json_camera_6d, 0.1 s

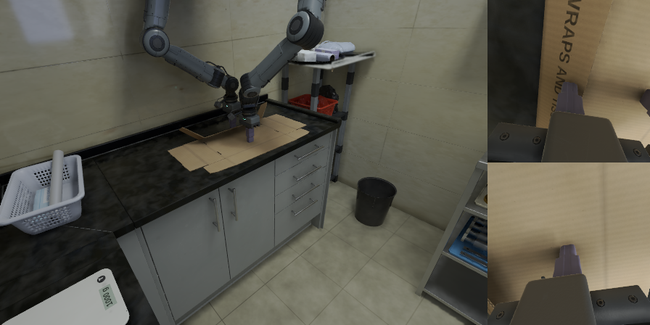R 31 -109 1204, 6 86 51, 60 38 -71, 0. L -55 -188 1292, 5 85 52, 60 39 -70, 0. Base. Camera 1338, -6 -86 -51
{"right": {"position": [0.031, -0.109, 1.204], "rotation": [0.801, -0.344, 0.490, 0.596, 0.377, -0.710], "gripper": 0.000}, "left": {"position": [-0.055, -0.188, 1.292], "rotation": [0.799, -0.346, 0.492, 0.599, 0.388, -0.700], "gripper": 0.000}, "base": [0.000, 0.000, 0.000]}

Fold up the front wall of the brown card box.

{"right": {"position": [0.031, -0.103, 1.207], "rotation": [0.801, -0.342, 0.492, 0.596, 0.380, -0.707], "gripper": 0.000}, "left": {"position": [-0.052, -0.181, 1.291], "rotation": [0.800, -0.346, 0.491, 0.598, 0.382, -0.704], "gripper": 0.000}, "base": [0.000, 0.000, 0.000]}
